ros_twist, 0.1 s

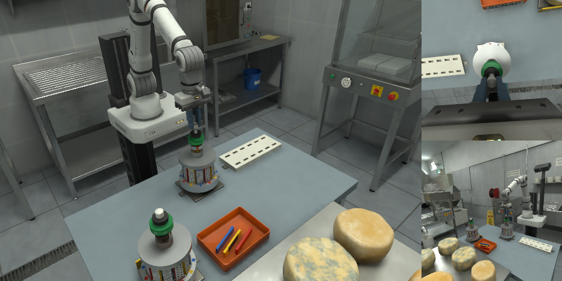R 547 -62 277, 0 1 -100, -5 -100 -1, 19. Base. Camera 1273 -574 777, -66 52 -54, 64 77 -4

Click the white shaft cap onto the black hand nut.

twist: {linear: {x: 0.011, y: -0.004, z: -0.021}, angular: {x: 0.00, y: 0.00, z: 0.00}}
gripper: {position: 0.000}
cmd_vel: {linear: {x: 0.000, y: 0.000}, angular: {z: 0.00}}
